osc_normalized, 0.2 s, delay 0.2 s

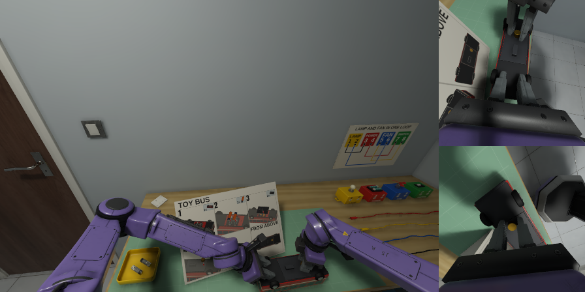R 533 -103 82, 0 0 -100, -98 -19 0, 25. L 456 11 86, 40 -60 -70, -83 -55 0, 26. Base. Camera 130 39 718, 79 38 -47, 43 -90 0

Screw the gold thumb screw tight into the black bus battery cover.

[0.002, 0.001, 0.002, 0.001, 0.000, 0.719, 0.47, 0.000, 0.000, 0.000, 0.000, 0.000, 0.000, 0.45, 0.000, 0.000, 0.000]
